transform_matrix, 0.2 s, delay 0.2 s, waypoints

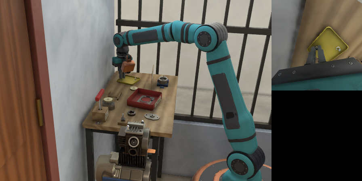R 665 -520 31, 0 0 -100, -89 -45 0, 9. Base. Camera 590 1138 712, 0 -91 -42, -100 -1 3
matrix: 0.448 -0.894 0.000 0.665 -0.894 -0.448 0.003 -0.520 -0.003 -0.002 -1.000 0.031; gripper: 0.009
base: 0.000 0.000 0.000

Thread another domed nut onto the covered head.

matrix: 0.447 -0.894 0.002 0.665 -0.894 -0.447 0.002 -0.520 -0.001 -0.002 -1.000 0.051; gripper: 0.000
base: 0.000 -0.001 0.001
